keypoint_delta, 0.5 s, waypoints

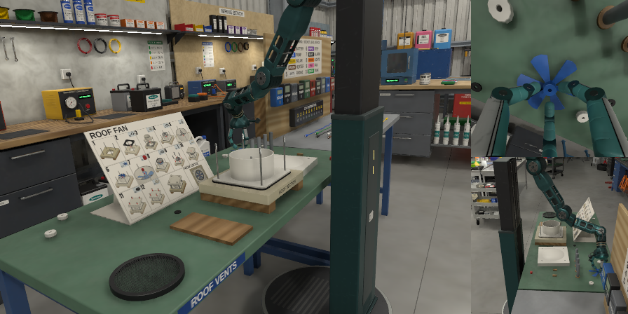R 3 395 1706, 0 100 0, -48 0 -88, 36, tips 0 -26 152, 23 13 152, -23 13 152. Base. Camera 1233, -2 26 97, 100 6 0

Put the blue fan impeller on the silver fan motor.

R499516500504500504499500496t500500500i500500500m500500500 B500500500
